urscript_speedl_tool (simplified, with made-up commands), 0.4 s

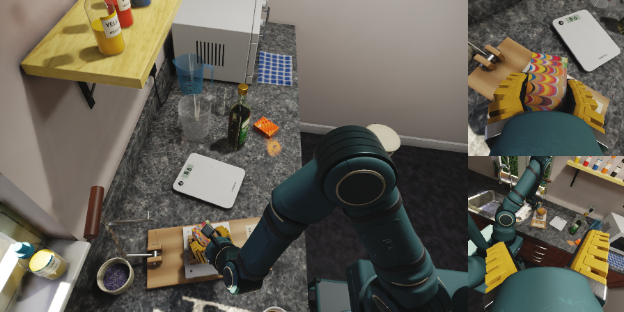R 692 331 357, -94 31 -12, -24 -38 90, 87. L -14 753 255, -41 68 61, 83 0 56, 52. Camera 1773, 6 81 58, 100 -7 0

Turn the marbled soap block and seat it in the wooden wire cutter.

right: speedl(in_tool([0.000, 0.000, 0.000, 0.00, 0.00, 0.00]), a=5)
right: rq_move(1)
left: speedl(in_tool([0.008, -0.003, 0.010, 0.51, 0.00, -0.48]), a=5)
left: rq_move(146)
